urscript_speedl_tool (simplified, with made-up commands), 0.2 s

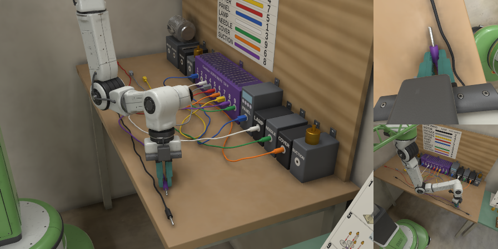R -71 698 959, 3 98 -19, -99 0 -14, 13. Base. Camera 1553, -1 48 88, 100 2 0

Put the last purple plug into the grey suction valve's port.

speedl(in_tool([0.001, 0.003, 0.000, 0.00, 0.00, 0.00]), a=5)
rq_move(255)
set_base([0.000, 0.000, 0.00])
